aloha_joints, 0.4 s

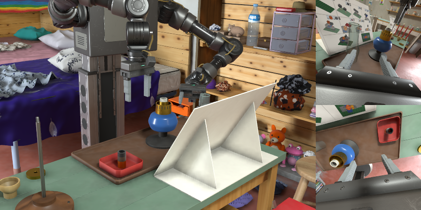R joints 111 23 -119 86 -71 21 142, 587 -224 216, 0 1 -100, 18 -98 -1, 74. L joints 53 44 -109 118 38 -22 -134, 501 84 118, 69 -70 -18, -71 -70 0, 69. Torso joints 716. Camera 1628 -882 592, -77 55 -32, 58 82 2
[0.919, 0.773, -1.903, 2.067, 0.670, -0.379, -2.332, 0.63, 1.940, 0.393, -2.076, 1.504, -1.231, 0.366, 2.481, 0.68, 0.716]

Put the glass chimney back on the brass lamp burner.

[1.094, 0.913, -1.915, 2.100, 0.513, -0.345, -2.140, 0.63, 1.948, 0.443, -2.103, 1.477, -1.238, 0.373, 2.400, 0.68, 0.715]
